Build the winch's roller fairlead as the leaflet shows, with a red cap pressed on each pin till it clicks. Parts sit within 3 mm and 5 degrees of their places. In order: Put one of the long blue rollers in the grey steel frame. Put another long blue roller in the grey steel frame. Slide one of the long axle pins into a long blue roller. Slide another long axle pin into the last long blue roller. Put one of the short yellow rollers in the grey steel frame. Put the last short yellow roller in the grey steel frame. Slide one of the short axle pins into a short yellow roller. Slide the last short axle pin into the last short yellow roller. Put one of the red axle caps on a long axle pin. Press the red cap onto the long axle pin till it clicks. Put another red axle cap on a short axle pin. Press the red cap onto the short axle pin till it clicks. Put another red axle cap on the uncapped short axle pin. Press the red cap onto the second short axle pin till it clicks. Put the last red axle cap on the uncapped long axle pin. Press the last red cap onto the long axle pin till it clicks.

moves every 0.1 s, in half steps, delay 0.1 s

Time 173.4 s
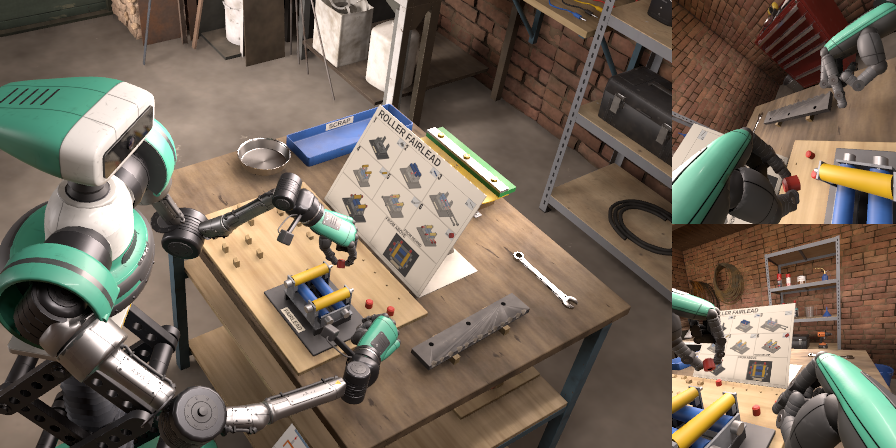C541 R539823541482559579576458549000t521544580i518546624m506544575r490540566l477539559e460788450 L524812575514598513403512519005t516467624i516440625m506455563r490457556l478459551e435821600

L483502523474472511500e493504498
L483504523474472511500e494500508
L484504525474472513500e492502508
L482506525474474513500e491502506
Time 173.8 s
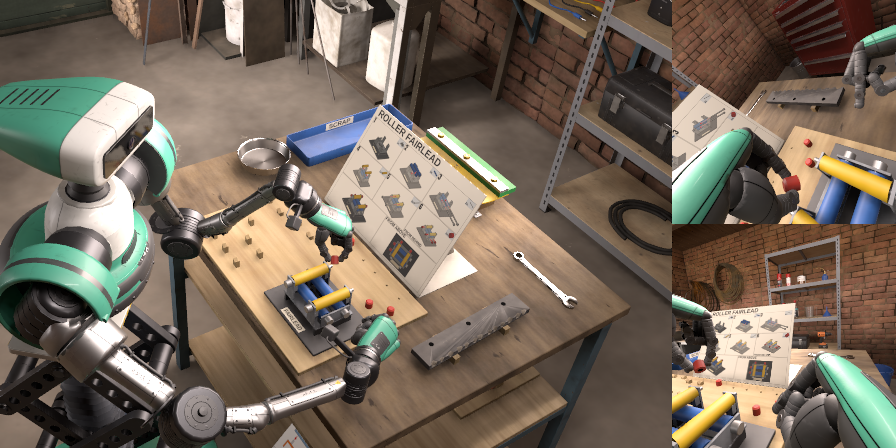C541 R539823541482559579576458549000t521544580i518546624m506544575r490540566l477539559e460789450 L521813579505600497400505499005t516467624i516440625m506455563r490457556l478459551e434822600

L482508525474474513500e486502512
L480510526476474512500e484504508
L480510526476472510500t499490497e481504507
L478514526474472511500e478504510
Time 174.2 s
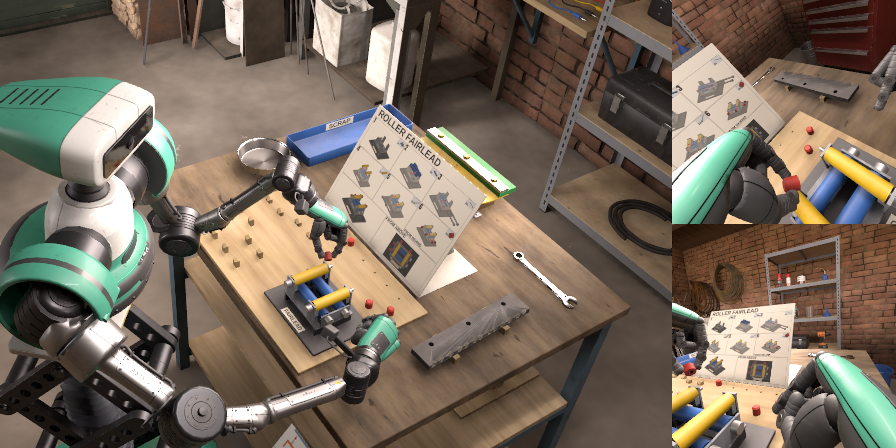C541 R539823541482559579576458549000t521544580i518546624m506544575r490540566l477539559e460788450 L517815584499598479402495480005t516467624i516440625m506455563r490457556l478459551e431822602

L476518529474472513500e475504506
R500500500 L475520531474474513500e470504506
R496508507 L472526534474474513500e461506508
R491520515502500500500 L468534537474474511500e454508506
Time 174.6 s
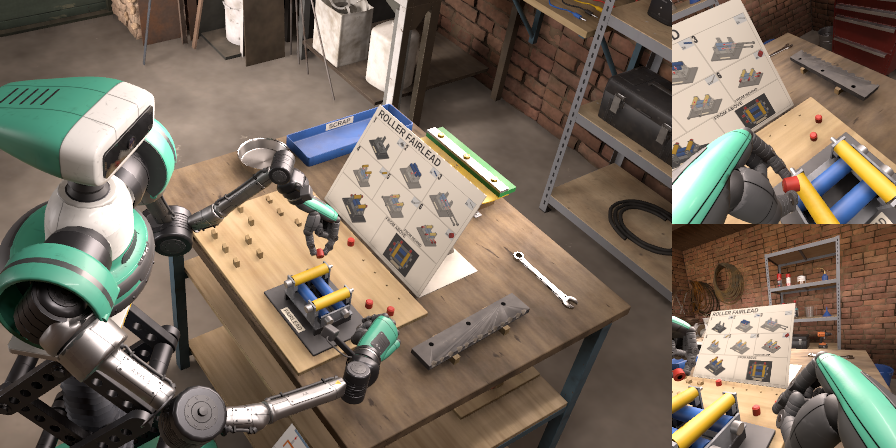C541 R539823541482559579576458549000t521544580i518546624m506544575r490540566l477539559e460788450 L512818588497592461409481464005t514468624i516440625m506455563r490457556l478459551e426823603

R486536526 L467538539474472511500e447506511
R481546532504500501500 L466542538474472511500t502489497e447502510
R478544537 L470546535474474513500e444498514
R478538535 L475550525476476510500e450498505
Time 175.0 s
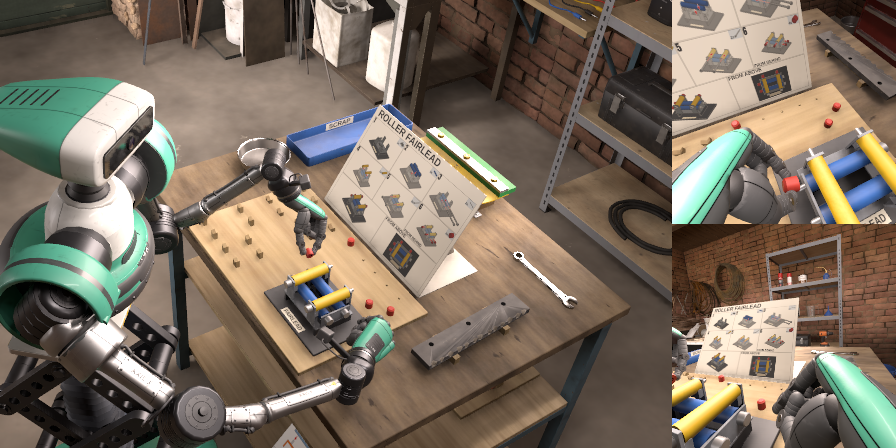C541 R537829545482558579576457549000t521544580i518546624m506544575r490540566l477539559e459793453 L506825596499583445419467452005t514467624i516440625m506455563r490457556l478459551e416824605

R481526532 L489546507484482508500e466500494
R484518525 L501540489491490504500e481502497
R491508515 L507522486e492500502
L503510495500498500500e497500505
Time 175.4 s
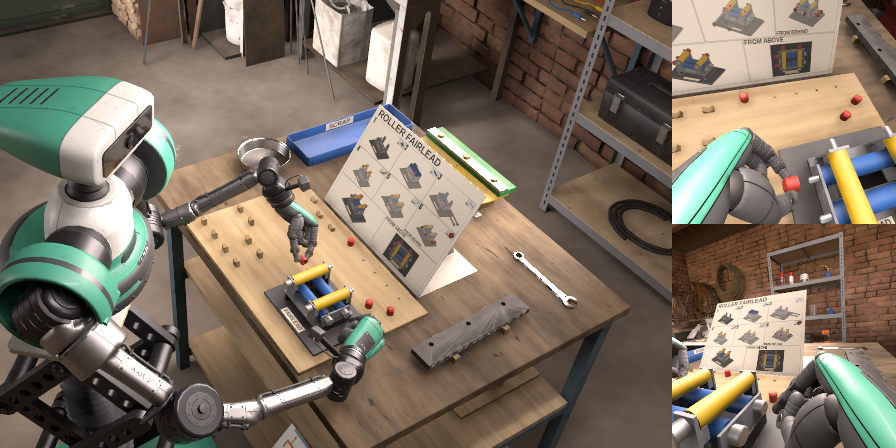C541 R533835552482557580576457548000t521544580i518546624m506544575r490540566l477539559e457796457 L503834597502575434428456447005t514468624i516440625m506455563r490457556l478459551e408824605

R500496500
L500500500
hold
R500500500 L501498498498500499500
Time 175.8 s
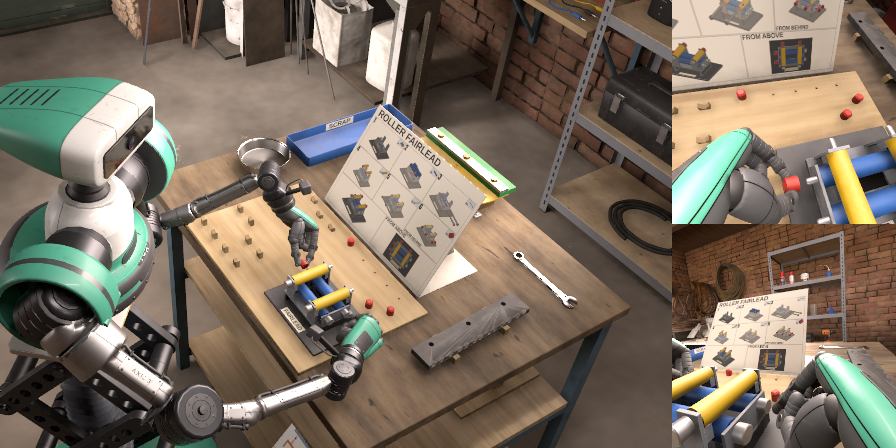C541 R532836552482557580576457548000t521544580i518546624m506544575r490540566l477539559e457797457 L504835597502575434428456446005t514468624i516440625m506455563r490457556l478459551e408824605

R497500503 L503500495493498496500e490498501
R495500505502498500500 L502500493487498491500e480496503
R493500506 L502502491487498489500e476496504
R494500508 L502502491490498492500e484498500
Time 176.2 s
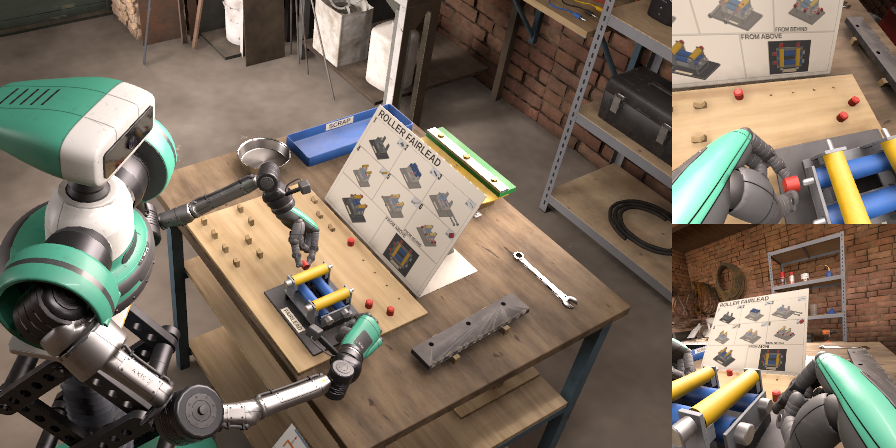C541 R532836553481557580576457549000t521544580i518546624m506544575r490540566l477539559e457797458 L504835596505572431427455448005t514468624i516440625m506455563r490457556l478459551e406824606

R494498508 L506500490
Ri499502501 L507498488
R495500505 L507500488
L508498490
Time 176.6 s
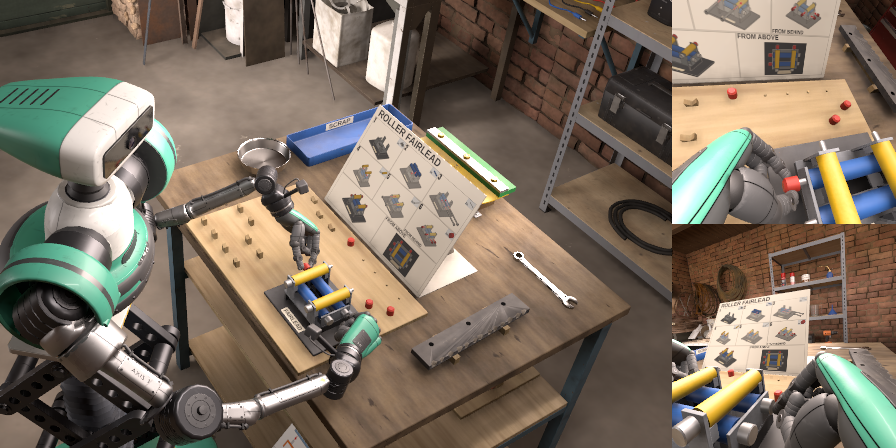C541 R531836553481557580576456548000t521544580i518546624m506544575r490540566l477539559e457797458 L505835593508569428426455449005t514468624i516440625m506455563r490457556l478459551e405823605

L506498490
hold
L501500496
Ri499502501 L501500498t503489497
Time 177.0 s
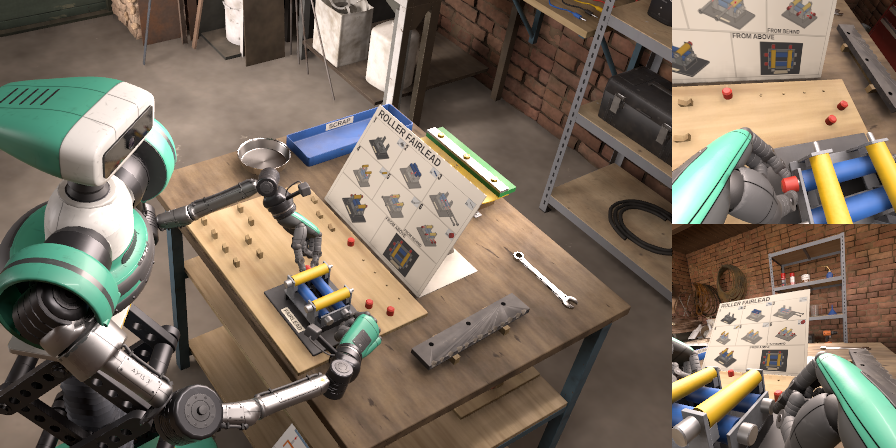C541 R531836553482557580576456548000t521544580i517547624m506544575r490540566l477539559e457797458 L506835592508569428427455449005t514467624i516440625m506455563r490457556l478459551e406824605

hold
hold
Ri499503501 Lt502495499i501505499
L500498500t499500500i500501500
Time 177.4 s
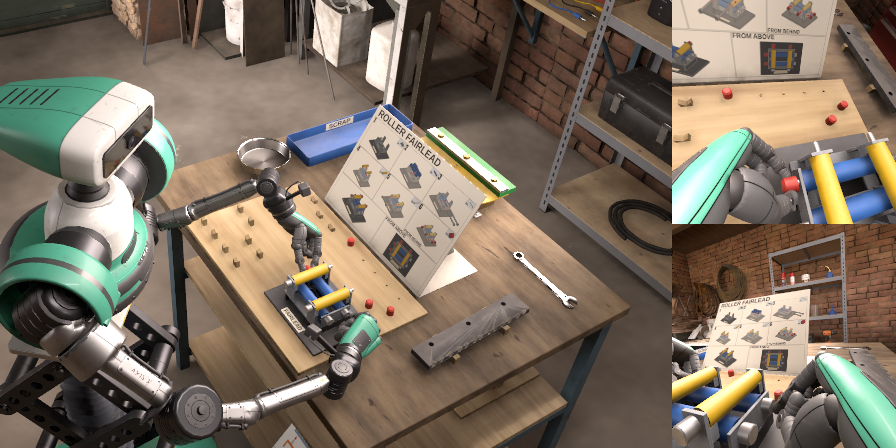C541 R531836553482557580576456548000t521544580i517547624m506544575r490540566l477539559e457797458 L506835592508569428427455449005t514468624i516440625m506455563r490457556l478459551e406824605

Lt500501500i500499500
Lt500502500i500499500
Li500498500
Ri499503501 L499500502t501502500i500497500
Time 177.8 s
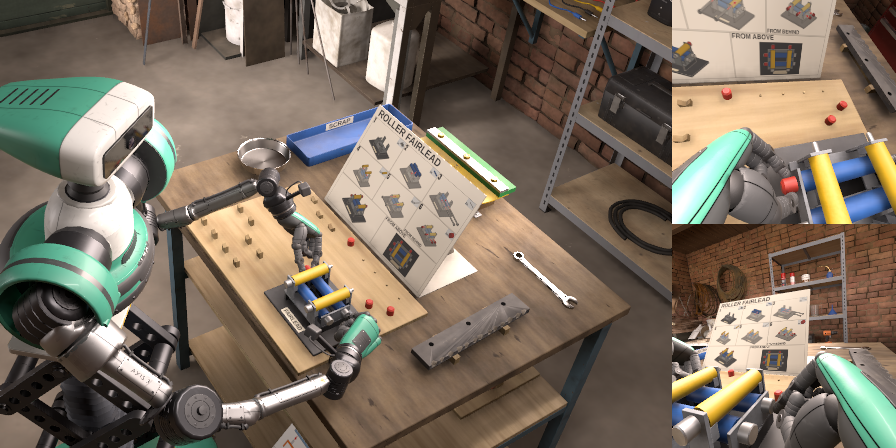C541 R531836553481557580576456548000t521544580i517547624m506544575r490540566l477539559e457797458 L507835591508569428426455449008t514470624i516438625m506455563r490457556l478459551e406824605

L492500510t500503500
L486498518t501503500i500497500m500501504r500502504l500501502
L477494516r500501504l501502505
L471490507i500498500m500501508r500502507l500501504
